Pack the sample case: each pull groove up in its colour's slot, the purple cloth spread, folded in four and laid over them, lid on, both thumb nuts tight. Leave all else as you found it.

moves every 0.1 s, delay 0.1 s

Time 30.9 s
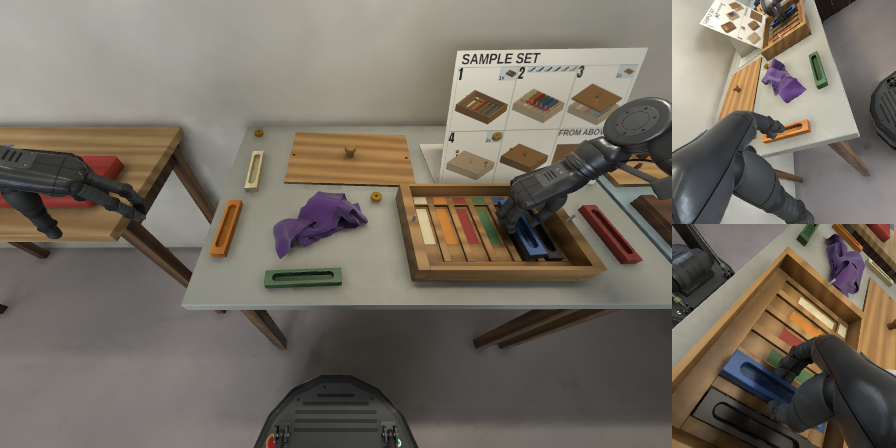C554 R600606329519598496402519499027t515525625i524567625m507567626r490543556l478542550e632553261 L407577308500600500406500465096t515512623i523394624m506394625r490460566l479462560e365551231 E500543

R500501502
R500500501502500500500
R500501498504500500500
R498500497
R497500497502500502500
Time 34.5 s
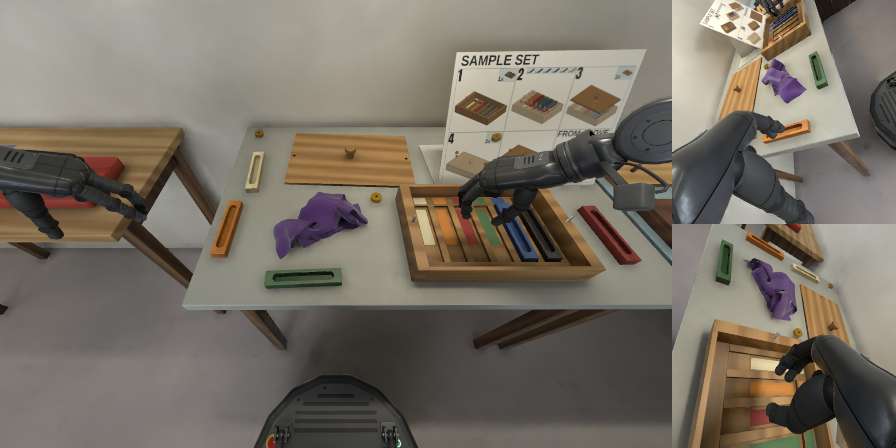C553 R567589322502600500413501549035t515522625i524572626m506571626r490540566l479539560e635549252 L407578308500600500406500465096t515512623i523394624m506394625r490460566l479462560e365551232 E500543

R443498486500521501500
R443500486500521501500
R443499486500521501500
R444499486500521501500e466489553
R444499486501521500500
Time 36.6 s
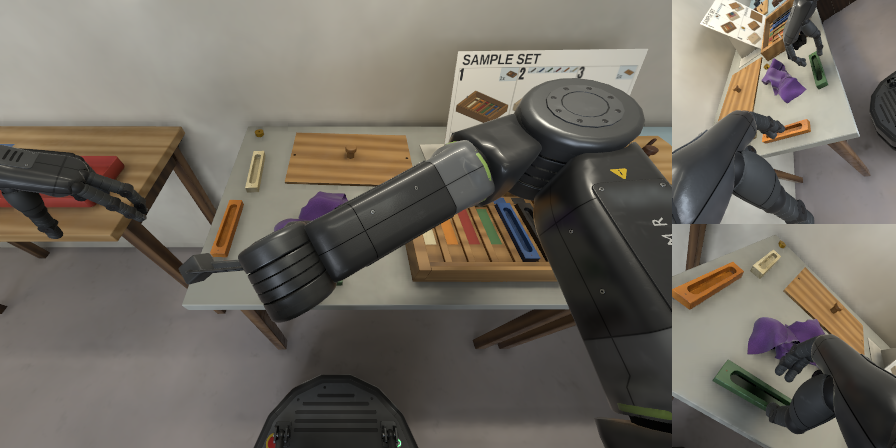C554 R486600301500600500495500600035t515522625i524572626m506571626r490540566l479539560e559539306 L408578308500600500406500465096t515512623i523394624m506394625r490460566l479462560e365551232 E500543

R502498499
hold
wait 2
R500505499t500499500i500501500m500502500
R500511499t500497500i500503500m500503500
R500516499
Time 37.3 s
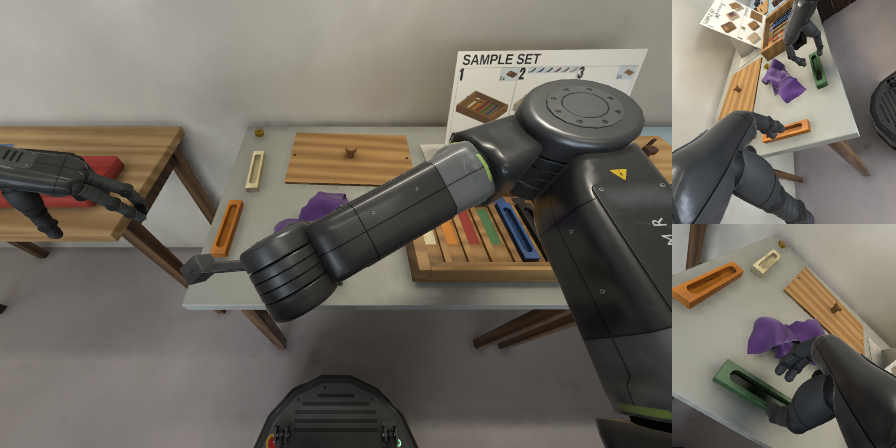C554 R486602301500600500495500600037t515521625i524573626m506573626r490540566l479539560e559541306 L407578308500600500406500465096t515512623i523394624m506394625r490460566l479462560e365551232 E500543

R501516499
R501518499
R501517499
R501511499
R501504499
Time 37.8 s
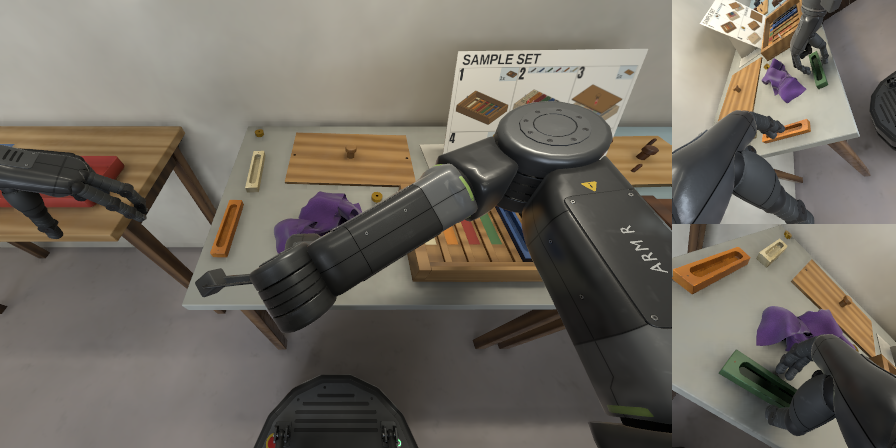C554 R486611301500600500495500600040t515519625i524574626m506574626r490540566l479539560e558546307 L408578308500600500406500465096t515512623i523394624m506394625r490460566l479462560e365551232 E500543

hold
hold
Rt500507500i500494500m500494500
hold
Rt500507500i500494500m500494500
Rt500506500i500494500m500494500
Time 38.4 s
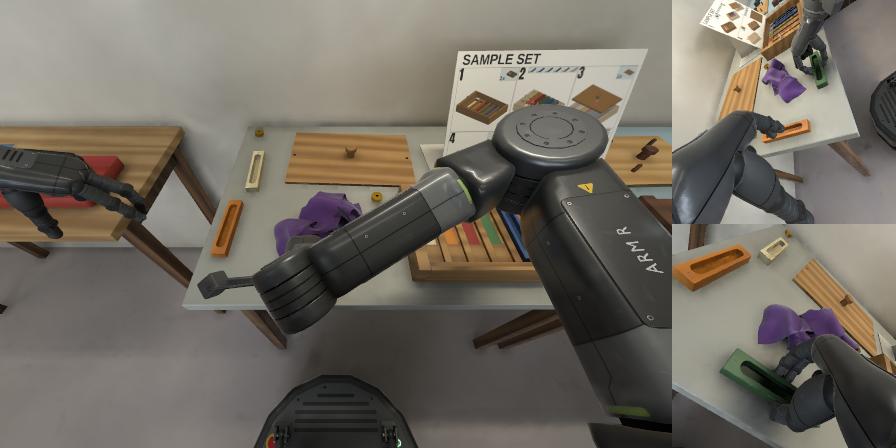C554 R486611301500600500495500600029t515525625i524569626m506569626r490540566l479539560e558546307 L407578308500600500406500465096t515512623i523394624m506394625r490460566l479462560e365551232 E500543

Rt500503499i500498499m500498499
Rt501507498i499497499m500497498r500500499l500500499
Rt501512496i499495498m500495497r500500497l500500497
Rt501513497m500494498l501500497
R500491499i499494499r500500497
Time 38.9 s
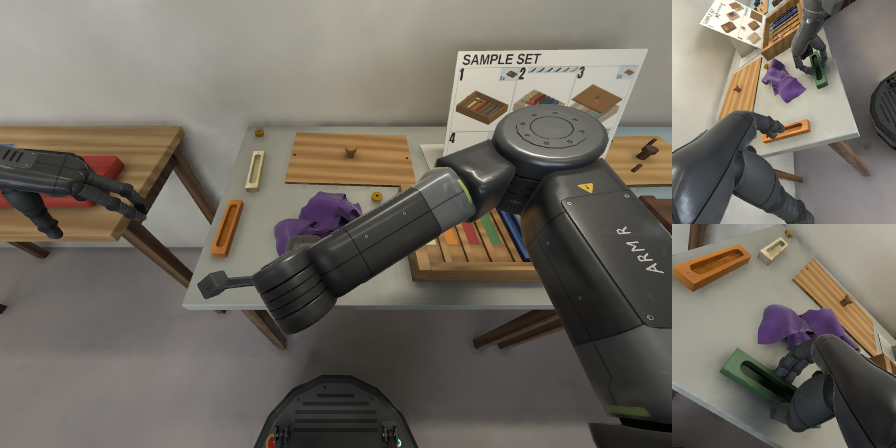C554 R486611301500600500495500600027t515526624i524568625m506568625r490540563l479539557e558546307 L407578308500600500406500465096t515512623i523394624m506394625r490460566l479462560e365551232 E500543

R500477499r500500497l501501497e501484499
R501462499500496501500e507475497
R502454499500489500500r500500497l500500498e516471496
R512456500499480500500r500501497l500500498e537477494
R528464501499472500500e560484488
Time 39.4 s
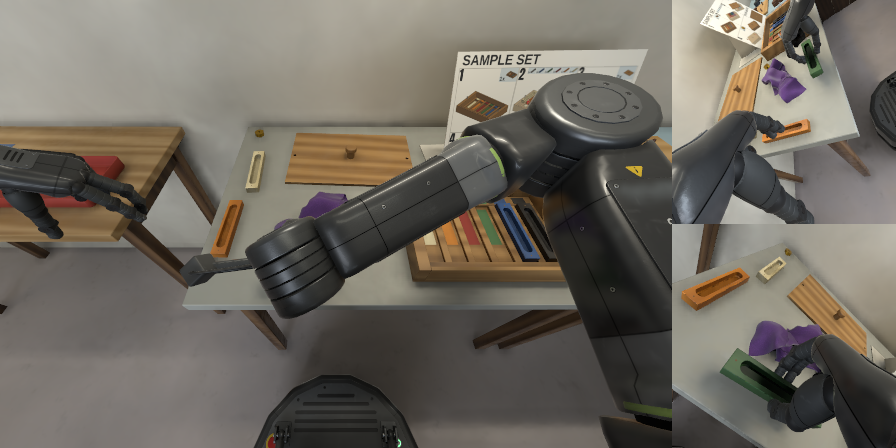C554 R486596301500600500486500599027t515526624i524568626m506568626r491540559l479539554e562538306 L408578308500600500406500465096t515512623i523394624m506394625r490460566l479462560e365551232 E500543

R545476503500468500500e582494480
R553489502500467501500r499501498l500501499e591507470
R557497502500466500500e592515459
R558499503499465500500e586517448
R556499503500466500500r500502499l500501499e573515443
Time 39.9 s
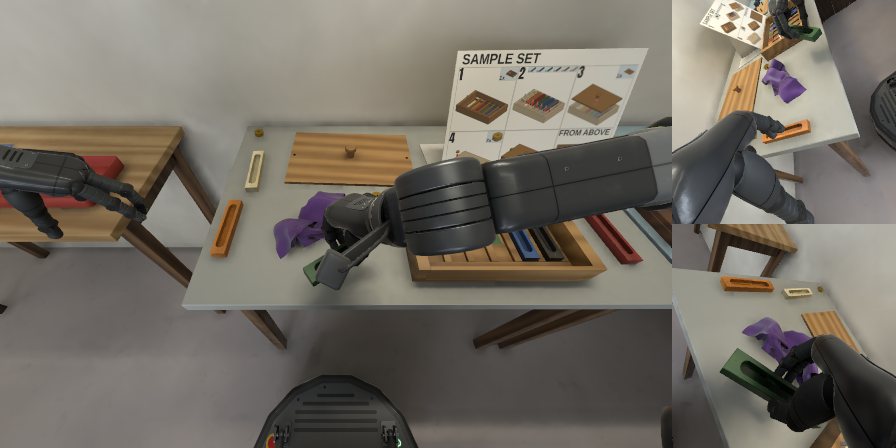C554 R508589302500600500436501577027t515526624i524568626m506568626r490541557l479541552e599537294 L407577308500600500406500465096t515512623i523394624m506394625r490460566l479462560e365551231 E500543

R554499503500468500500
R552499503500469500500
R552499503500469500500
R552500503500468500500
R554500503500467500500
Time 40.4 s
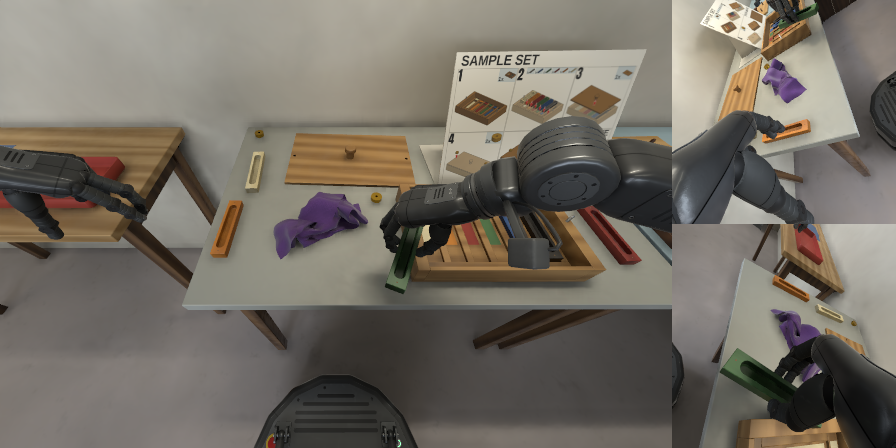C553 R537589305500600500404500528027t515526624i524568626m506568626r490543556l478541551e629546265 L407578308500600500406500465096t515512623i523394624m506394625r490460566l479462560e365551232 E500543

R551499503500469500500
R533499501500479500500
R513499499
hold
hold
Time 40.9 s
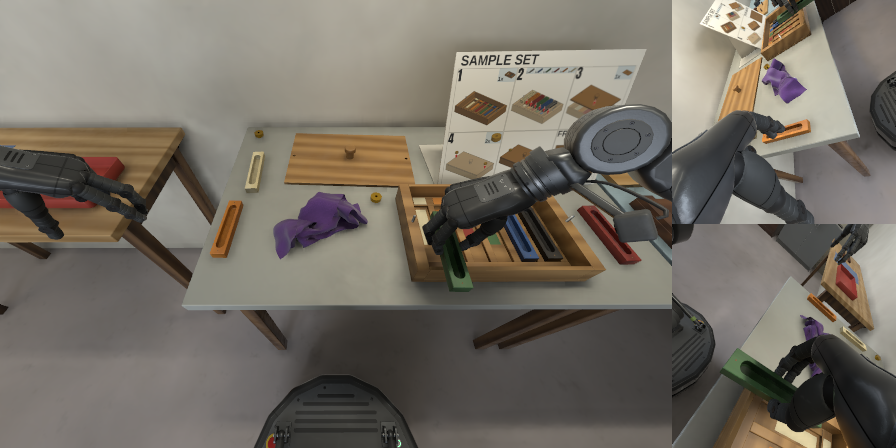C553 R550588306500600500400500499027t515526624i524568626m506568626r490543556l478541551e633548259 L407578308500600500406500465096t515512623i523394624m506394625r490460566l479462560e365551232 E500543

hold
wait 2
R501500500
hold
hold
R500500499
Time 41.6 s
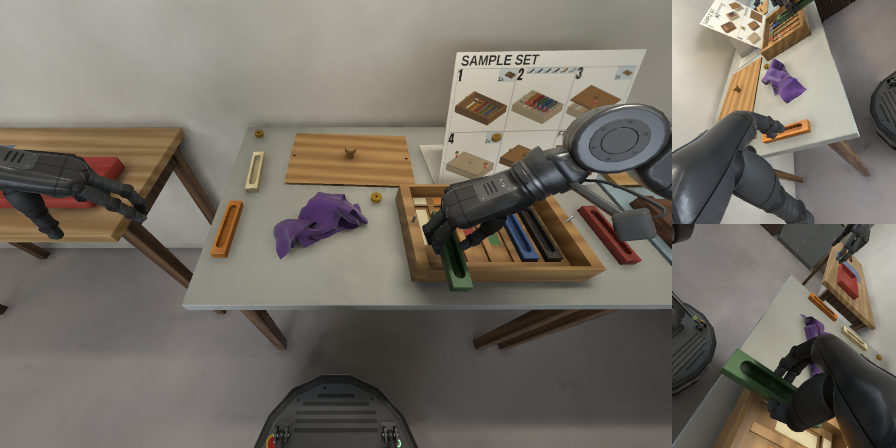C553 R551589306500600500400500499027t515526624i524568626m506568626r490543556l478541551e632548259 L407578308500600500406500465096t515512623i523394624m506394625r490460566l479462560e365551232 E500543

hold
hold
B502496500
Rt500511497i500494498 B508487500
B515474500
B522462500
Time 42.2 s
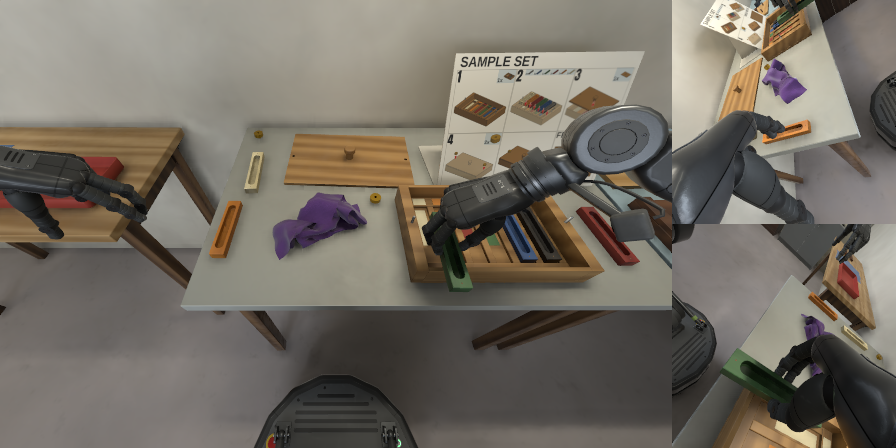C553 R551589306501600500400501499027t515526624i524568626m506568626r490543556l478541551e634548260 L407578308501600500406501465096t515512623i523394624m506394625r490460566l479462560e366551233 E500543

B528453500
B531449500
B531448501
B529451501
R499498498 B525458500
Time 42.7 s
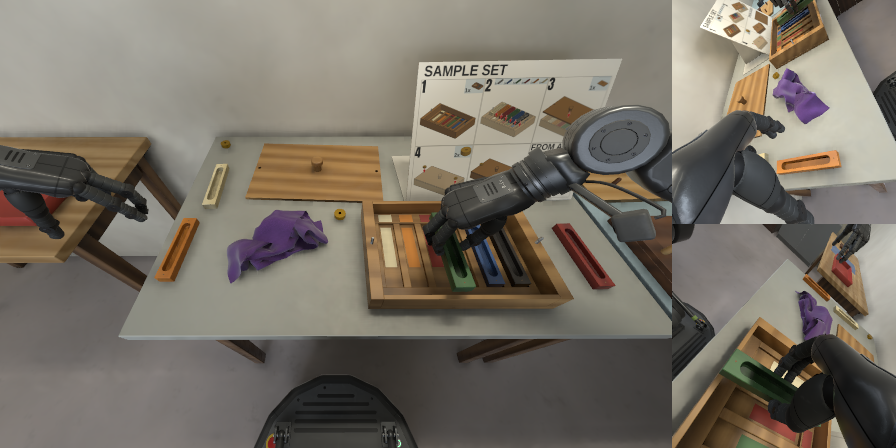C554 R551589306500600500400500499027t515526624i524567625m506568625r490543556l478541551e632548259 L407578308500600500406500465096t515512623i523394624m506394625r490460566l479462560e364551232 E500543

B519468500
B511480500
hold
hold
hold
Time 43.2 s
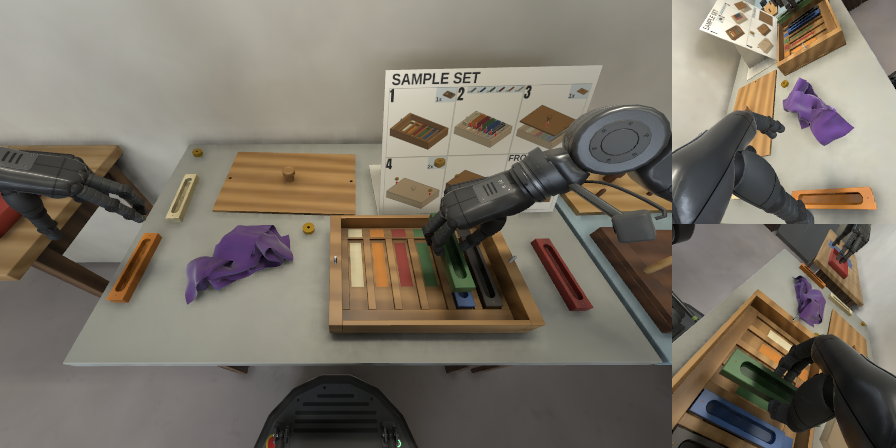C554 R550589305500600500400500499027t515526624i524567625m506568625r490543556l478541551e631548258 L406577308500600500406500465096t515512623i523394624m506394625r490460566l479462560e363551230 E500543

hold
hold
hold
hold
hold
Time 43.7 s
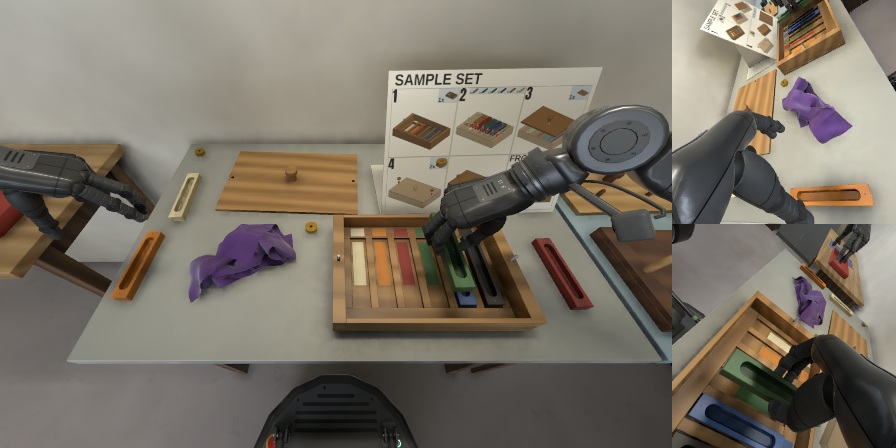C554 R551589306500600500400500499027t515526624i524567625m506568625r490543556l478541551e632548259 L407578308500600500406500465096t515512623i523394624m506394625r490460566l479462560e365551232 E500543

R495501499498500490500 L501503518500503500500
R491506499496500481500t502512497 L503507537500507500500
R491516501497500483500 L504511550500509500500
R497526501499500492500 L504512551500509500500
R501533499 L505510549500508501500
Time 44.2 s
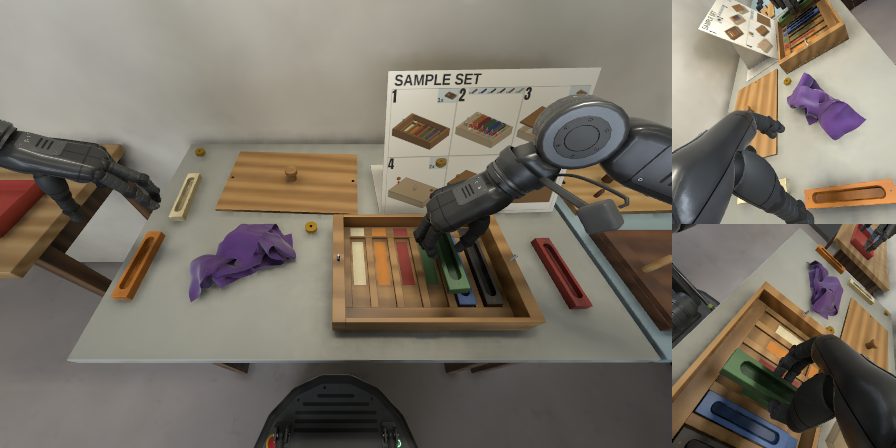C553 R549592306518598496402518499027t515526624i524568625m506568625r490543556l478541551e628546268 L408580320501600500404501472096t515512623i523394624m506394625r490460566l479462560e368559246 E500543

R502531497 L506508548501509501500
R501520498 L504508547501509501500e530501550
L504510548501509500500
L503510549500508501500
L503510545500508501500
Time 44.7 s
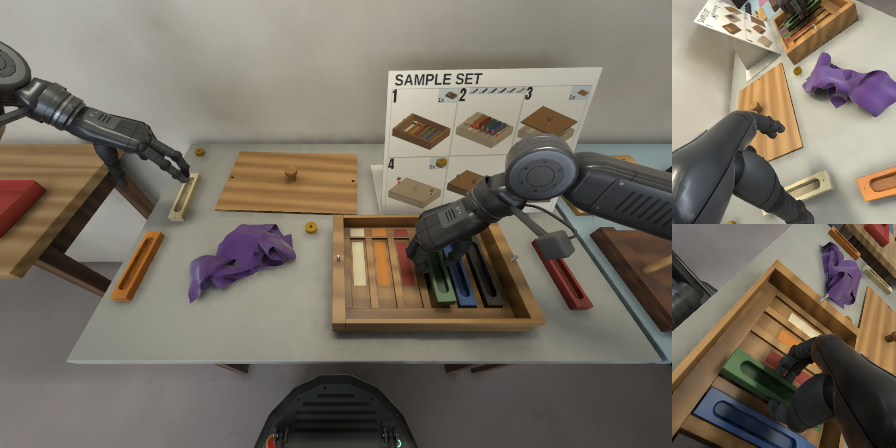C554 R549604305519598496402519499027t515526624i524568625m506568625r490543556l478541551e627551268 L409586344501600500401501486096t515512623i523394624m506394625r490460566l479462560e382563273 E500543

L503505529
L501501511
hold
R500498498
L500499499501500500500
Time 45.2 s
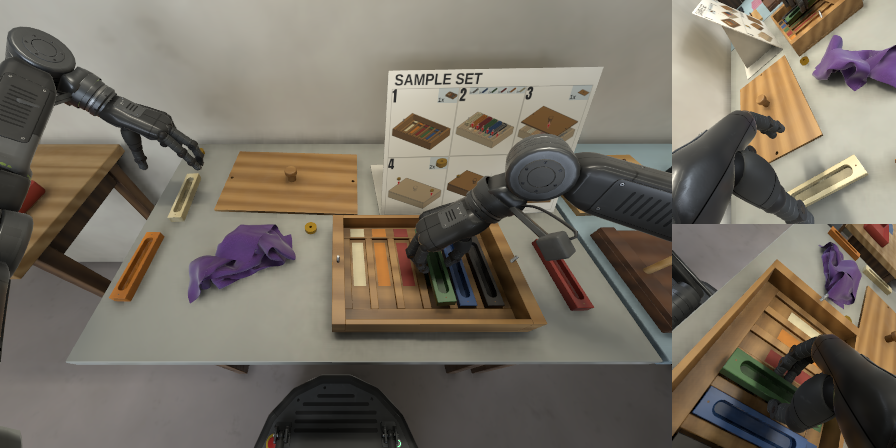C554 R549604305519598497402519499027t515526624i524568625m506568625r490543556l478541551e628551267 L410589356500600499400500494096t515512623i523394624m506394625r490460566l479462560e394559286 E500543

hold
hold
R501503499 L500499499
R501506499
R501507500
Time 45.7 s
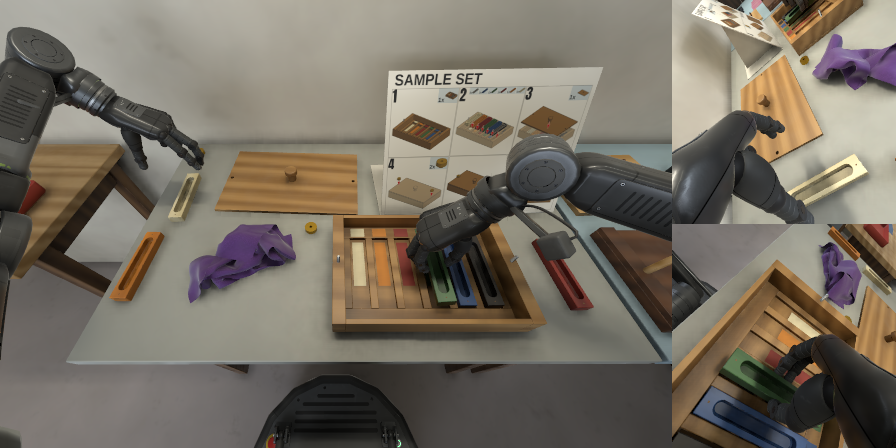C554 R549605305519598497402519498027t515526624i524568625m506568625r490543556l478541551e628551267 L410589357500600500400500494096t515512623i523394624m506394625r490460566l479462560e394559286 E500543

R501505500
R500502501
R500501502
R500501500503499500500
R500501498505499500500e503497496
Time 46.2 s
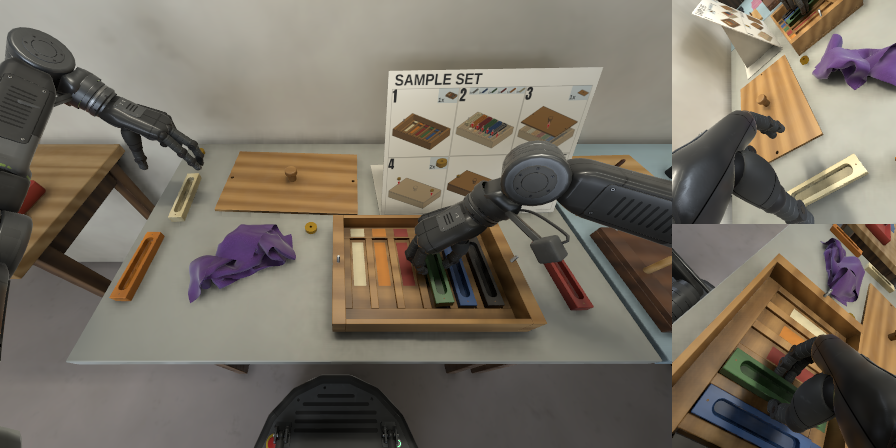C554 R549607306519598497402519498027t515526624i524568625m506568625r490543556l478541551e627552268 L410589357500600500400500494096t515512623i523394624m506394625r490460566l479462560e394559286 E500543

R498501497504500500500
R497500498501500502500
R500501499500500510500
R505503499500500517500
R506502499500501514500
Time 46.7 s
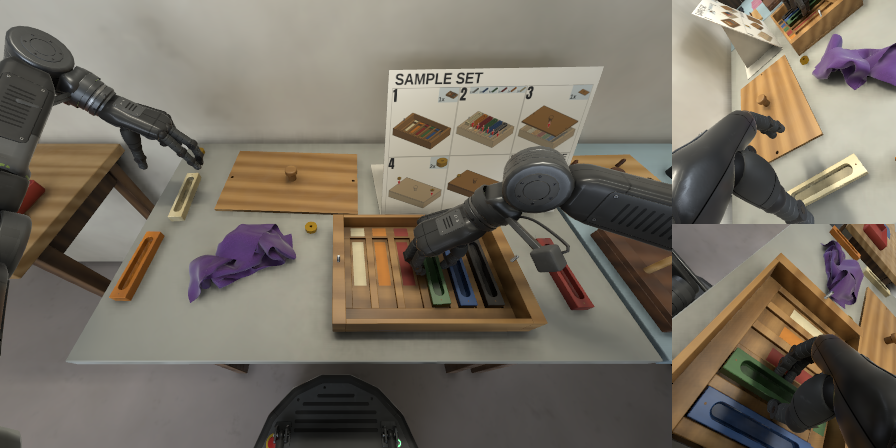C554 R548607306514599501401514498027t515526624i524568625m506568625r490543556l478541551e629552265 L410589357500600500400500494096t515512623i523394624m506394625r490460566l479462560e394559285 E500543

hold
R500499500
hold
hold
hold
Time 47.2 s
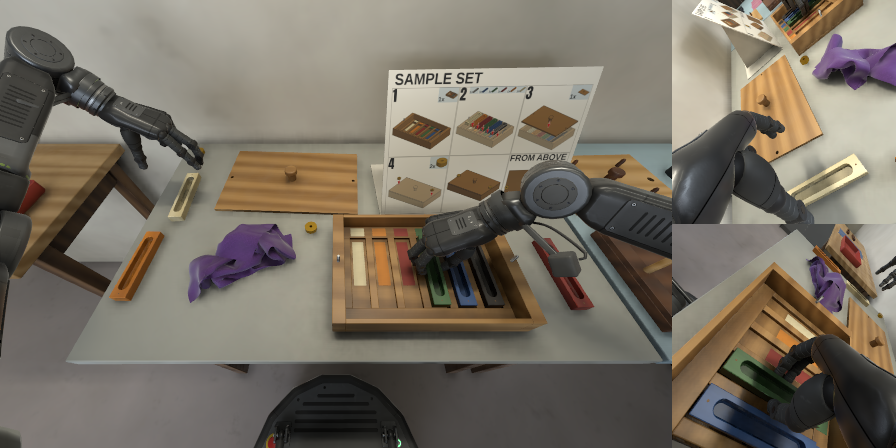C554 R549608306502600501400502499027t515526624i524568625m506568625r490543556l478541551e632554260 L410589357500600500400500494096t515512623i523394624m506394625r490460566l479462560e394559286 E500543

hold
R500498498
hold
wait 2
R500496499
R500492499
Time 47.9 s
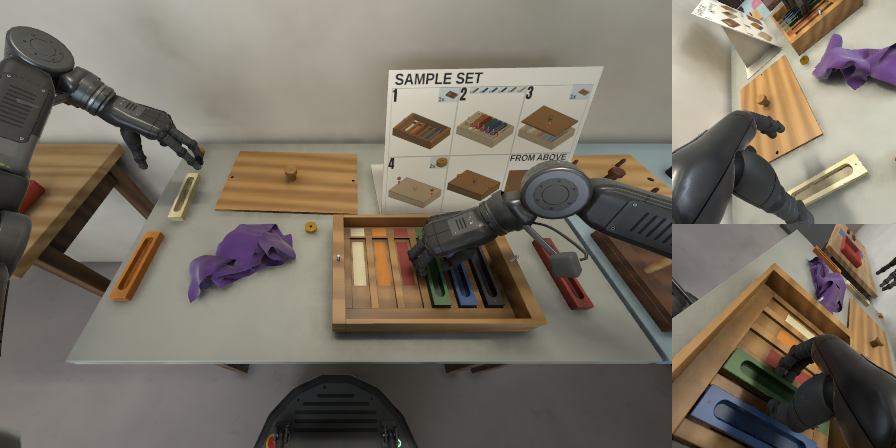C554 R549608306502600500400502499027t515526624i524568625m506568625r490543556l478541551e632553260 L410589357500600500400500494096t515512623i523394624m506394625r490460566l479462560e393559286 E500543

R499490499500499497500
R499491500499499493500
R498491500498500488500
R498492500497500487500
R498494499498500490500
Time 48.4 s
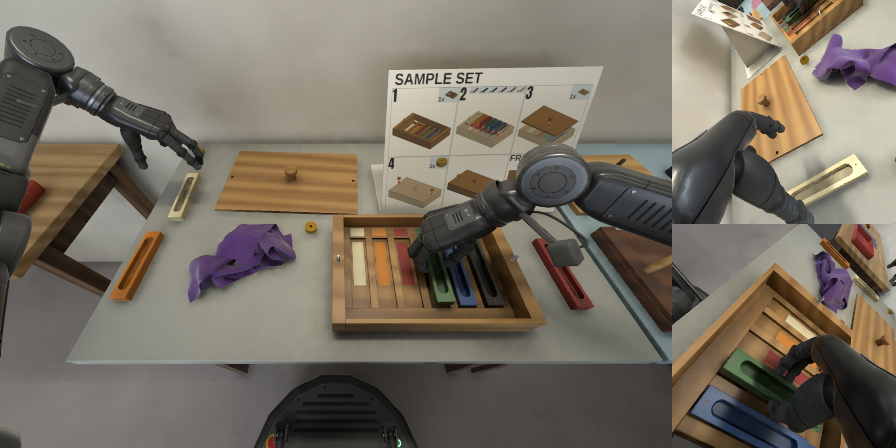C554 R549604306513599499401513498027t515526624i524568625m506568625r490543556l478541551e630552264 L410589357500600500400500494096t515512623i523394624m506394625r490460566l479462560e393559286 E500543

hold
hold
hold
R501503498
R501506498501500500500
R501507498
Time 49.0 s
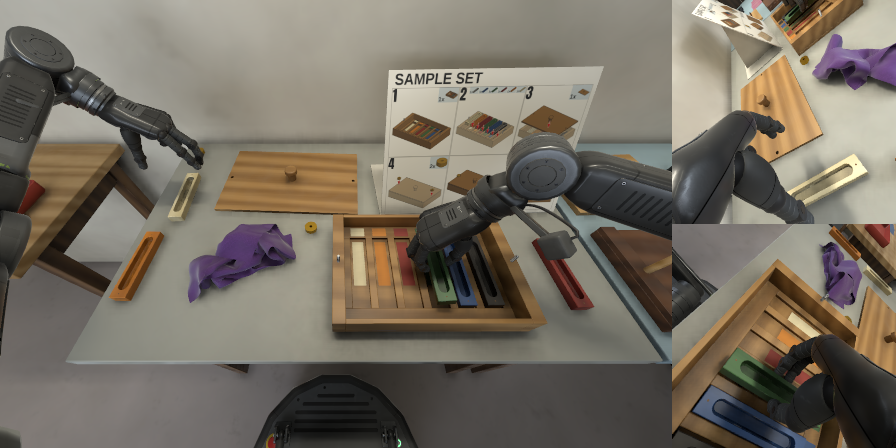C554 R549604305519598497402519498027t515526624i524568625m506568625r490543556l478541551e628550267 L410588357500600500400500494096t515512623i523394624m506394625r490460566l479462560e393559286 E500543

R501505499
R501503501
R500501502
R500501501503500500500
R499501498505500500500
